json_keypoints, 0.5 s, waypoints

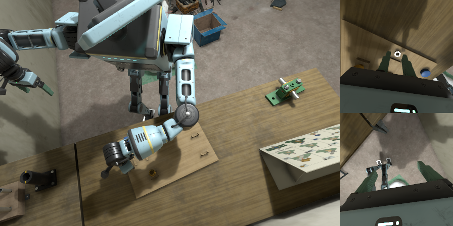R 353 -356 247, 0 0 -100, 0 -100 0, 110. L 580 68 45, 0 0 -100, -70 -71 0, 31. Base. Camera 705 358 973, -40 -14 -91, -16 98 -8
{"right": {"points": [352.5, -355.7, 367.3, 353.2, -290.6, 247.3, 352.9, -420.6, 247.2]}, "left": {"points": [579.4, 68.2, 165.2, 561.9, 50.1, 45.1, 597.8, 86.5, 45.2]}, "base": [0.0, 0.0, 0.000]}

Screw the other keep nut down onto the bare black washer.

{"right": {"points": [352.4, -355.7, 367.3, 353.1, -290.6, 247.4, 352.9, -420.6, 247.3]}, "left": {"points": [577.2, 66.1, 147.4, 559.4, 48.1, 27.3, 595.9, 84.1, 27.5]}, "base": [0.0, 0.2, 0.000]}
